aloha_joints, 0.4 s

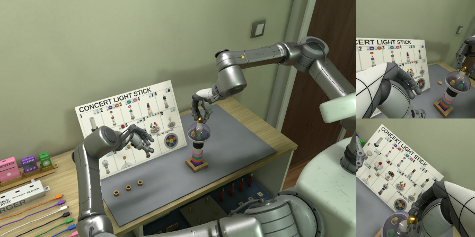R joints 99 45 -74 101 -111 80 -103, 605 -2 253, 1 1 -100, 100 7 1, 14, tips 16 34 134, 26 66 136, 7 62 135, -11 47 60. L joints 41 61 -27 86 -69 63 -172, 622 216 215, -29 -65 -71, -91 41 0, 29, tips 15 -28 134, 26 -73 135, 6 -73 135, -11 -44 71. Torso joints 648. Base. Camera -137 686 986, 64 -50 -59, -60 -80 3
[0.724, 1.059, -0.476, 1.504, -1.205, 1.104, -3.002, 0.28, 0.015, -0.028, 0.134, 0.026, -0.073, 0.135, 0.006, -0.073, 0.135, -0.011, -0.044, 0.071, 1.720, 0.777, -1.293, 1.766, -1.934, 1.403, -1.805, 0.13, 0.016, 0.034, 0.134, 0.026, 0.066, 0.136, 0.007, 0.062, 0.135, -0.011, 0.047, 0.060, 0.648, 0.000, 0.000, 0.000]

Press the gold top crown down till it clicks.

[0.724, 1.059, -0.477, 1.503, -1.205, 1.104, -3.002, 0.28, 0.015, -0.028, 0.134, 0.026, -0.073, 0.135, 0.006, -0.073, 0.135, -0.011, -0.044, 0.071, 1.746, 0.771, -1.280, 1.700, -1.896, 1.406, -1.881, 0.25, 0.015, 0.029, 0.134, 0.026, 0.072, 0.136, 0.007, 0.071, 0.135, -0.011, 0.046, 0.066, 0.648, 0.000, 0.000, 0.000]
